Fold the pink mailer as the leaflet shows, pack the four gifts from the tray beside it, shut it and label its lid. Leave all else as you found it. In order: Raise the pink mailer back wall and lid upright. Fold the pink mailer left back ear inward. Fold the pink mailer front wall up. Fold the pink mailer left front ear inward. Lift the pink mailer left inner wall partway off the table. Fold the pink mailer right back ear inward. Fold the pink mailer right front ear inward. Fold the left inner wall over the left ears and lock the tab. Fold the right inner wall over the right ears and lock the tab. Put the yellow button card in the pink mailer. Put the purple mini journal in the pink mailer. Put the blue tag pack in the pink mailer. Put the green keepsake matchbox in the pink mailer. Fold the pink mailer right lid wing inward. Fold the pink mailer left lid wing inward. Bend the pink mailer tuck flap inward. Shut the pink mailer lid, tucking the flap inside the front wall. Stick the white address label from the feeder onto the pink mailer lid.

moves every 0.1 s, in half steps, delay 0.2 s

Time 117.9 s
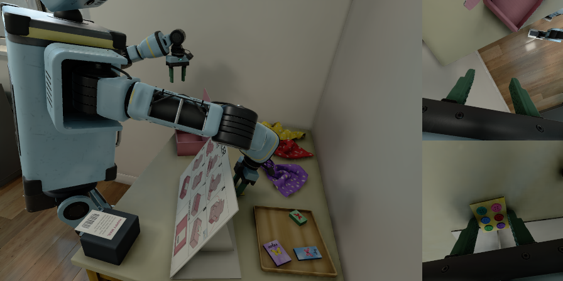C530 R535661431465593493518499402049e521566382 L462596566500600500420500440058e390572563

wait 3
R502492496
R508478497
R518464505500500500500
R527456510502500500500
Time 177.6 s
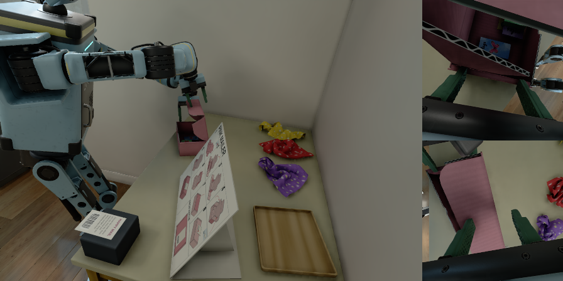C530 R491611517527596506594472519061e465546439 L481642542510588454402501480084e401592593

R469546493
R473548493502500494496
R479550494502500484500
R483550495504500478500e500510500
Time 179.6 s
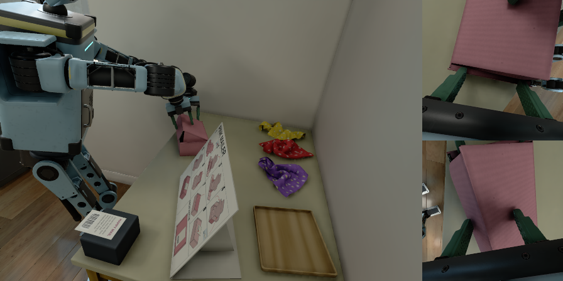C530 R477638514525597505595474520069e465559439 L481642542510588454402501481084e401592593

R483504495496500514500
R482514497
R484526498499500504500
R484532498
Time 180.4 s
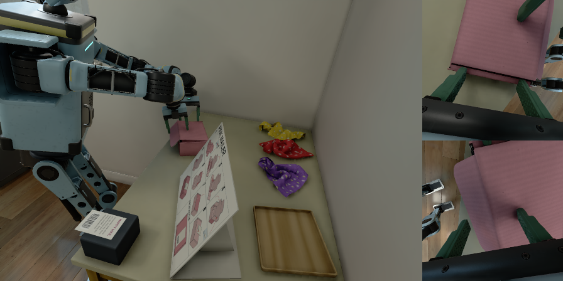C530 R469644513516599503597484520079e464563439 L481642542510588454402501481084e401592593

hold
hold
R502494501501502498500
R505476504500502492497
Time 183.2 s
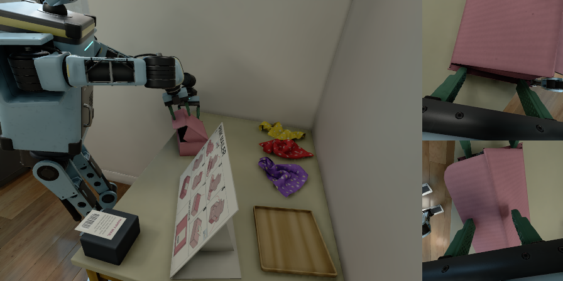C530 R474627514527596505594472518062e466553438 L481642542510588454402501481084e401592593

R526520505501500488500
R524520504502500486500
R515514504503500490500
hold
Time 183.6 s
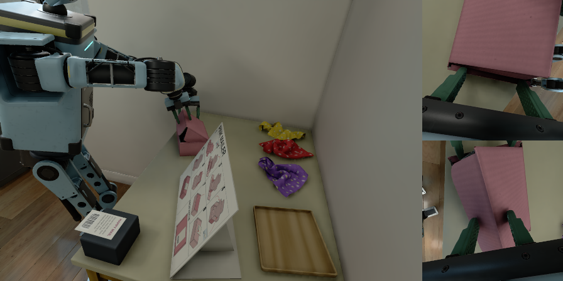C530 R478631515534594506592466518047e465555439 L481642542510588454402501480084e401592593

R506502502
hold
R504504501501502498500
R500516500e498500506
R494528500501500498500
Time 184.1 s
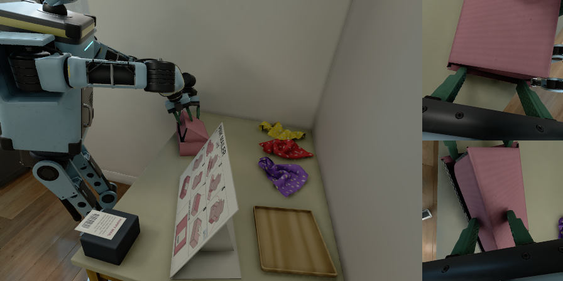C530 R479632515536593507591463518047e465555439 L481642542511588454402501480084e401592593

R492530500499500502500
R492528500500500508500
R498518501500500508500
hold
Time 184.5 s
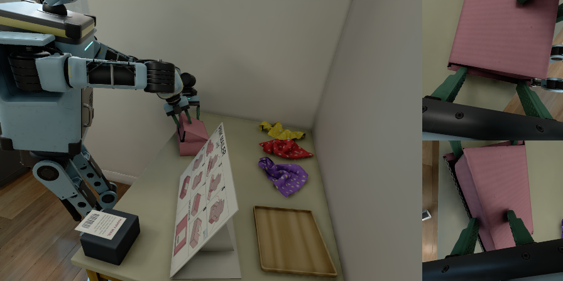C530 R477637514536593507592464517048e465558440 L481642542511588454402501480084e401592593

hold
hold
R500504500498500506500
R496504501497500510506
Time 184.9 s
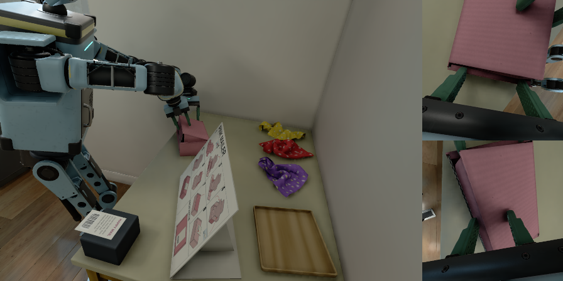C530 R477638514533594506592466517047e465558440 L481642542511588454402501480084e401592593

R492504500499500512500
R490504499499500512512
R492502498497500512500
R494500498497500512507
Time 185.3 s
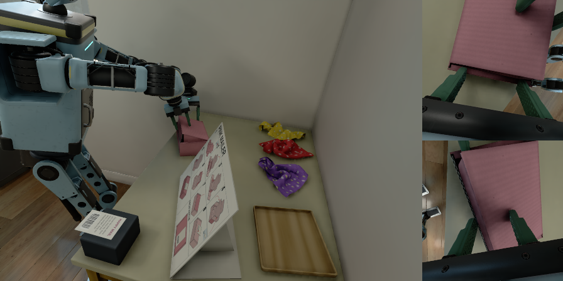C530 R475639514526596505595473518061e465559440 L481642542511588454402501480084e401592593

R492502500499500512500
R494502500499500512507
R490508499497500510500
R490514497498500506500
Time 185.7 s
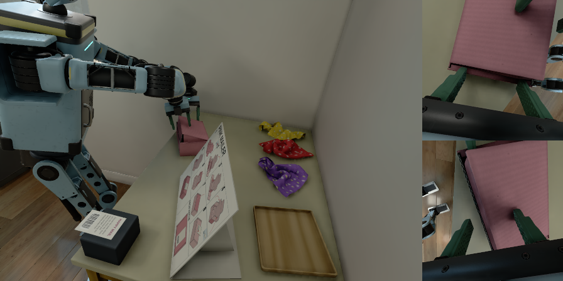C530 R473639514518598504597482518075e465560439 L481642542511588454402501480084e401592593

R488520497
R490524497
R490524499
R490524499499500502503
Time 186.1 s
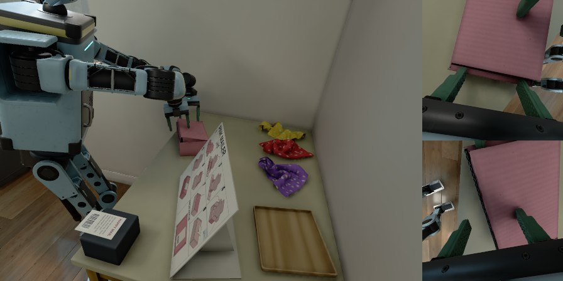C530 R471642513516599503597484518075e464562439 L481642542511588454402501480084e401592593

R494522500
R500520500500500500500
R502512501
hold
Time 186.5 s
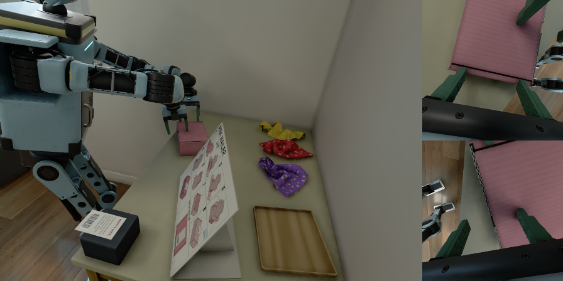C530 R469646513516599503597484518079e464565440 L481642542511588454402501480084e401592593

hold
R502506501
R502510501
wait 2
R495464495e508472492 L499498504503502505500
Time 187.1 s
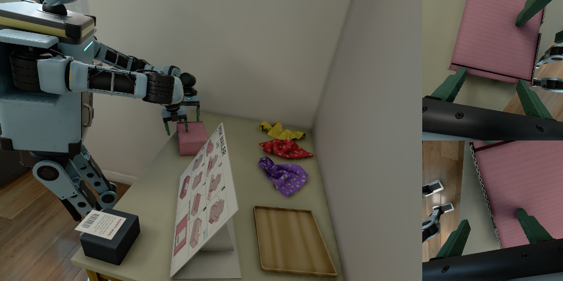C530 R469647513517599503597483518079e464565440 L481642542511588454402502480084e401592593

R489420487500500500471e514444479 L499472510505500504485
R491394473504500485500e514424462 L501442521513490497500
R491402458505500472500 L498420531525480492474
R492440469504500478500 L494414538534472491500
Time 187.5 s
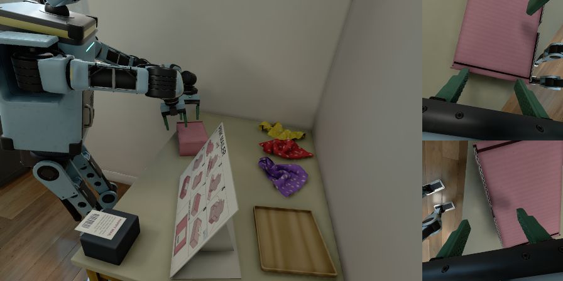C530 R468633510521598504596478518063e466555435 L481636544512590459403503478069e401589595

L495420542536470491500
L498450529524478494500
L501486511
R500502500
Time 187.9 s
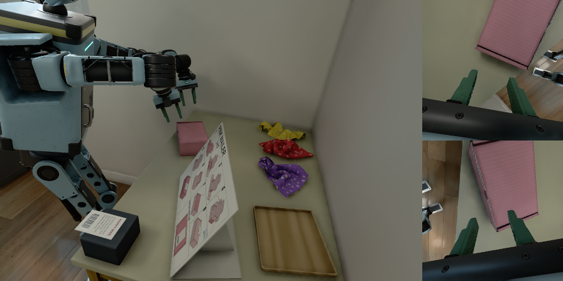C530 R467625506531595506593469518050e467549432 L480620552524596483409516461050e400580601

hold
hold
hold
L500504500
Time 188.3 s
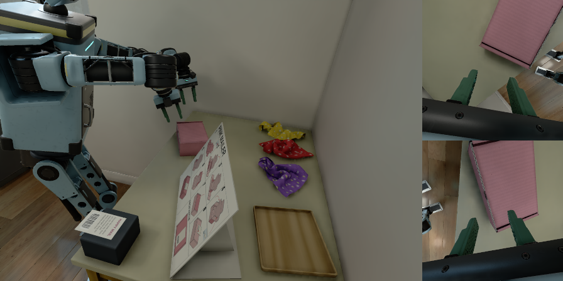C530 R467625506531595506593469518050e467549432 L480620552524596484409516461050e401580601

L498506499
R498502499
hold
hold
hold
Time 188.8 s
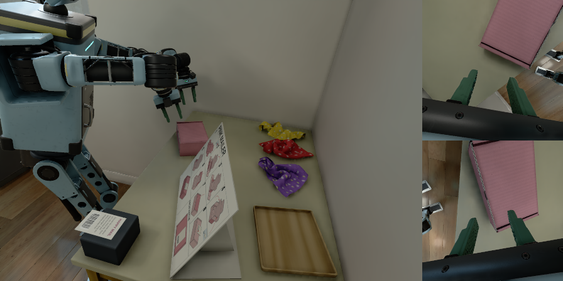C530 R467625506530595506593469518050e467549432 L479620552524596484409516461050e400581601

B499501497
L500502500 B497503489
B493506476
B489510463
B486514452
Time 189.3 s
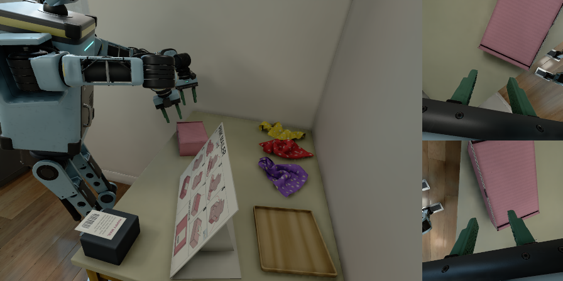C530 R466625503530595505594469514050e463549429 L481621549523596483408516464050e403581600

B484517443
B482519436
B480521429
B480522425
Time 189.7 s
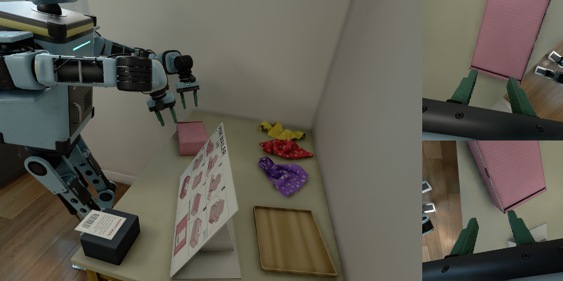C530 R461625491531595500595469499050e446549418 L482621533520596479403516480050e415581597

B479523423
B479522424
B480521428
B482520432
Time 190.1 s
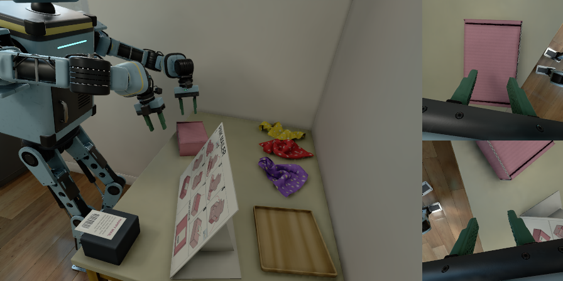C530 R450625476530595493592469477050e419549409 L481621513515596475401516503050e429581590

B483518438
B486515448
B488512459
B491508470
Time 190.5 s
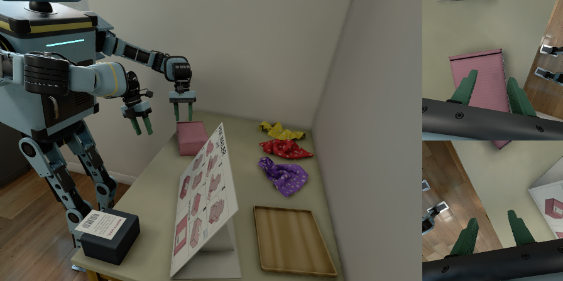C530 R439625466528595487586469460050e395549406 L476621496510596473404516521050e440581582

B495505482
hold
hold
hold
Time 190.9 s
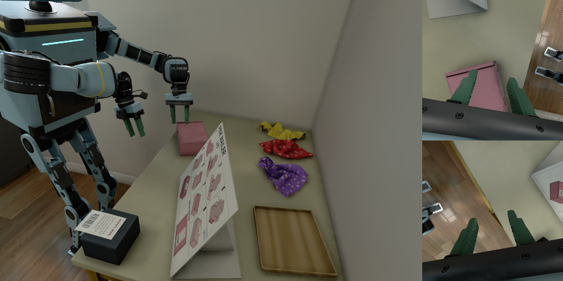C530 R435625463527595485584469455050e388549406 L474621491509596472405516527050e443581579

hold
hold
hold
hold
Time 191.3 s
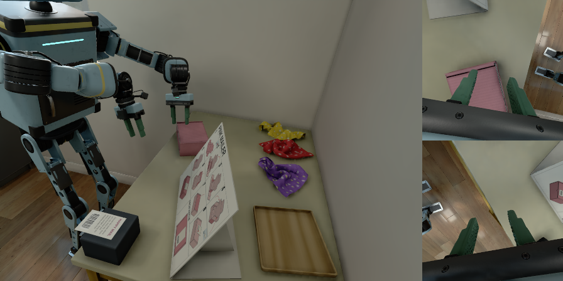C530 R435625463527595485584469455050e388549406 L474621491509596472405516527050e443581579

R486502454494494492500 L515502539508486503492
R472506407491486484497 L529502581515472504484
R466506388489484481500 L533500595516468506500
R464506389489484481497e423488416 L531500596516468506492
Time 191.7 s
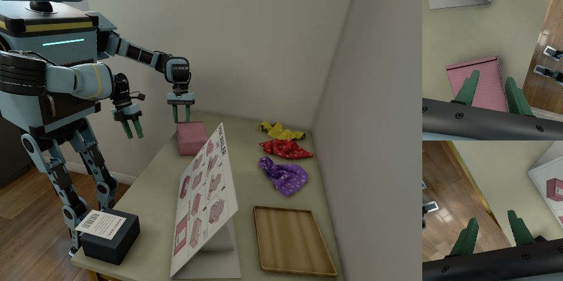C530 R432625454534593484584463460048e383548397 L477621499509597478403513518034e443579583

R465506391487484481500 L534502597518466505500
R468506392487484481500 L534502597518466505493
R467508390488484483500 L533502595518468505500
R466508388490484483496e386504435 L533502588518470505500
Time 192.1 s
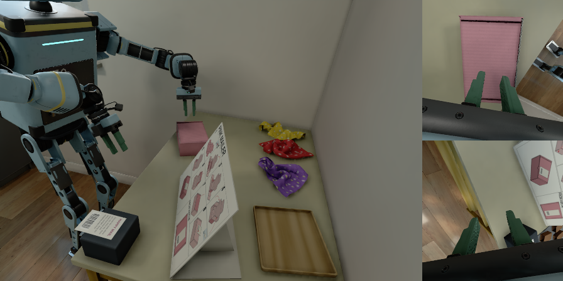C530 R425627430549585481581448474045e364547380 L484621520509599492401508494019e441577591

R466506393489484481500e371520441 L520502555511482504500
R467506395489484481500e358536451
R467506390489486481500e354536466
R466506388487486481497e358528482
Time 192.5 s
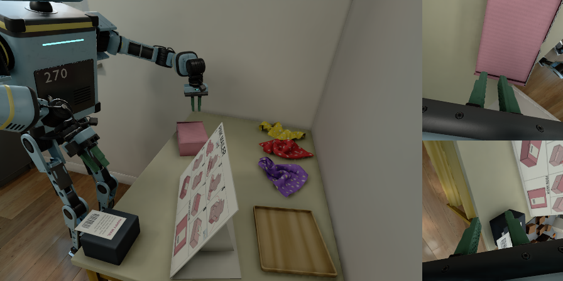C530 R417628406562576482576435489041e336551367 L489622532506600501402506480019e440575595

R466506388487484481500
R467506390489484481500
R468506392489484481500
R471504399489486481500
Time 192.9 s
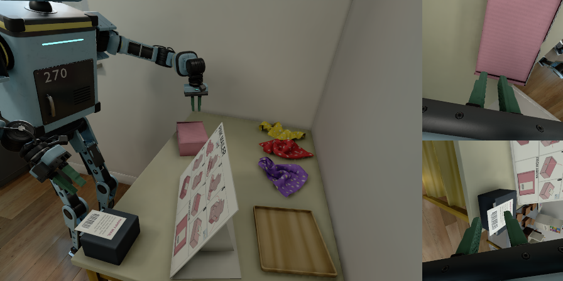C530 R410630382574565483566425503038e308555365 L489622532507600501402507481019e440575595

R481504438493492488500
R493502479498496496497
R502498499500500500497 L501500502
hold
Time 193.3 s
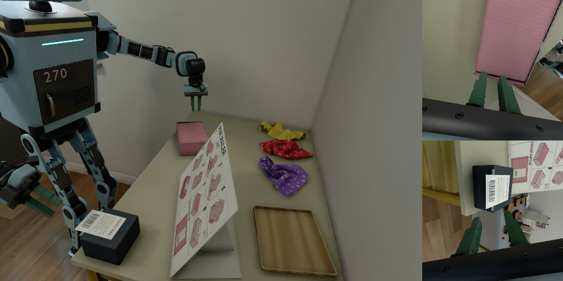C530 R405631368581557486559420512035e298556366 L489622532507600501402507481019e440575595

hold
R501500502
hold
hold
hold
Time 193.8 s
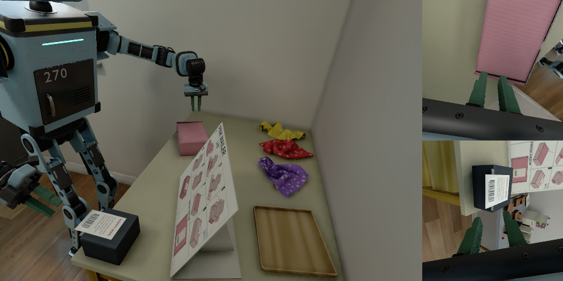C530 R405630368580558485559420512035e298556366 L489622532507600501402507481019e440575595

hold
hold
R500498500 L500498500
hold
L502498499
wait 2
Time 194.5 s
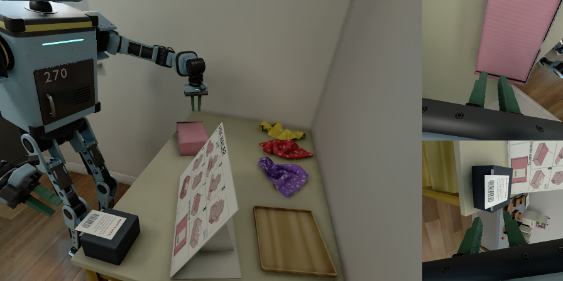C530 R405630368580558485559420512035e298556366 L489621532507600501402507481019e440575595

R506508504503498492500
R512516508505494482500
R513522510506494480500 L500500500
R513522510509494481496
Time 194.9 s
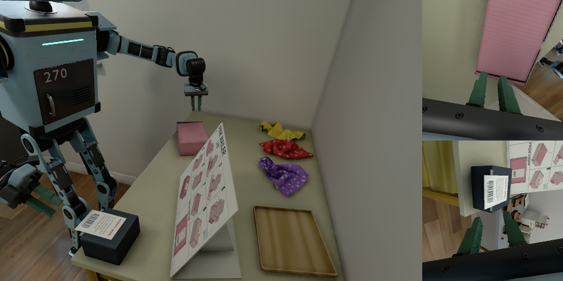C530 R406631369583554487556418511035e299558366 L489621532507600501402507481019e440575595

R515520509508494479500
R515522509508494479500e509542505
R516522511508494479500e510546507
R514522511508494479500
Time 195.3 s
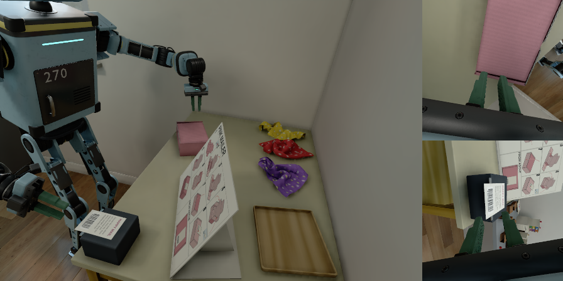C530 R409636371591541494542410509031e301565367 L489621532507600501402507481019e440575595

R519518509507494482500
R526518504505496487495
R530514500501498493500
R531510495501500497495
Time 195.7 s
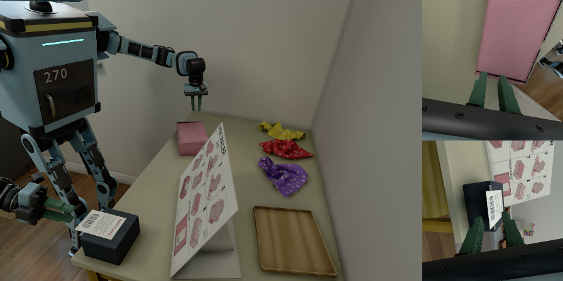C530 R413640373596528500528404505031e306573368 L489621532507600501402507481019e440575595

R530506493500500500500
R527506492500500500476
R517504495
hold
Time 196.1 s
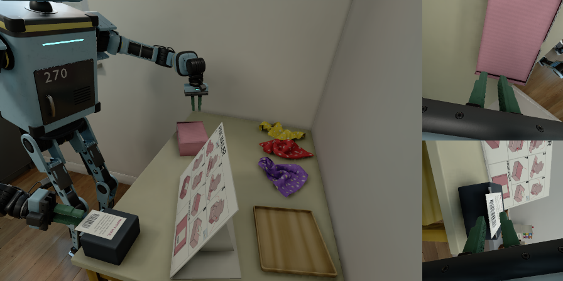C530 R420642372597526501526404505017e311577368 L489621532507600501402507481019e440575595

R502500499
hold
hold
hold
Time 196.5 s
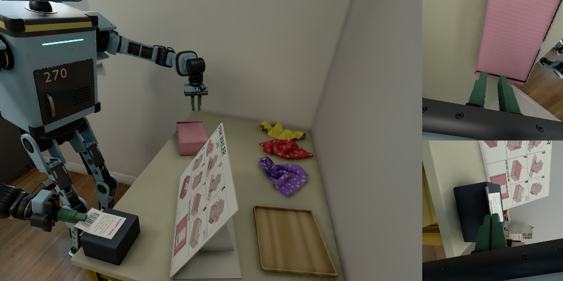C530 R421642371597525501525403504001e311577368 L489621532507600501402507481019e440575595

R498492501
R492476501
R482460504
R470452507
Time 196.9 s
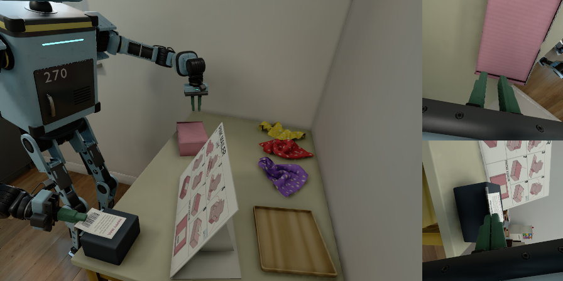C530 R421641371597525501525403504000e310575368 L489621532506600501402507481019e440575595

R462444508
R458440510
R473460508
R491486504
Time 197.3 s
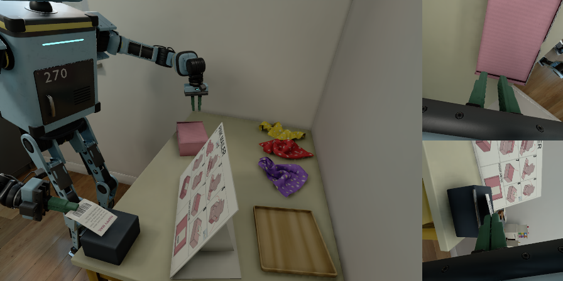C530 R414630373597526500526404505000e300567367 L489621532507600501402507481019e440575595

hold
hold
R528500543500494500500
R554500588502490499500
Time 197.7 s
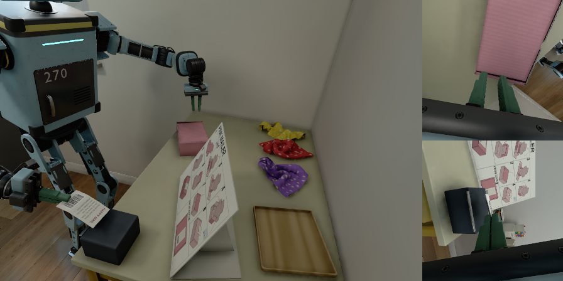C530 R412626374597526501526404505000e298565367 L489621532506600501402507481019e440575595

R567500608503488497500e563538498
R567500608503488497500e571534502
R566500604504488498500e577534505
R566498604504488498500e580532508
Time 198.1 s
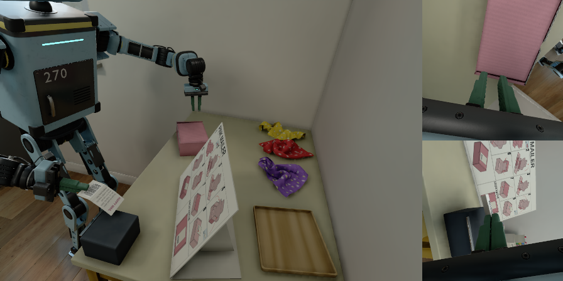C530 R423626391597525508524403505000e310573367 L489621532506600501402507481019e440575595

R564502605502488499500
R566498604502490499500
R566498604504490498500
R563500603504488498500e591524532
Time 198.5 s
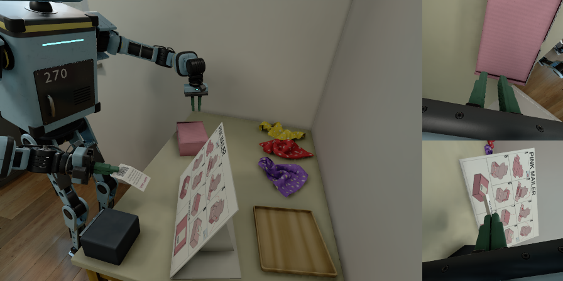C530 R438626414596523517523403505000e329580370 L489621532507600501402507481019e440575595

R563500603504488498500e591518538
R565500602504488498500e590520545
R565500602504488498500e587520553
R563502603502490499500e585520559
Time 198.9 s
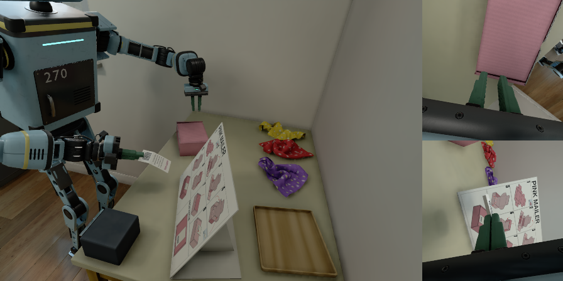C530 R452626437594521526521402505000e348585379 L489621532507600501402507481019e440575595

R566498604501490497500e581516565
R563502603504488498500e575516572
R561500602504488498500
R555500605504490498500
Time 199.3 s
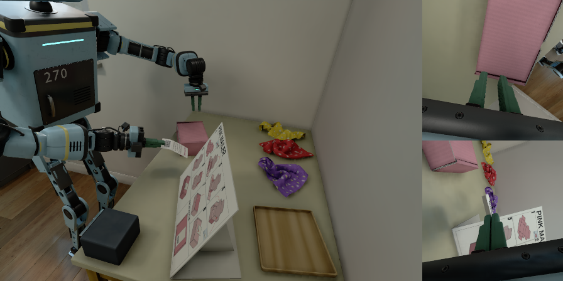C530 R467627459592519534519402504000e366589393 L489621532507600501402507481019e440575595

R540506609502492499500
R523508610500494500500e548510579
R502510613e538510577
R488514612e528516577 L500500496
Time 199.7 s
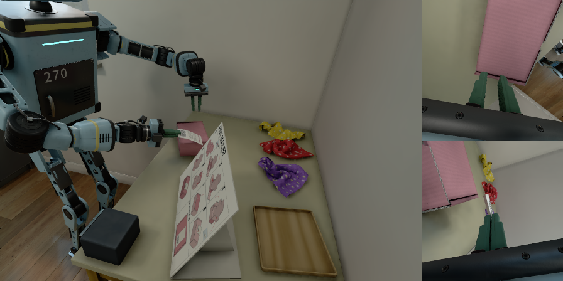C530 R477627483590517541518402504000e378593411 L489621532506600501402507481019e440575595

R486522592e517520569 L506510478
R491526568e507522556 L510522458499500503500
R497532534e497522538 L513526446
R502536510e490522526 L515524445499500503500
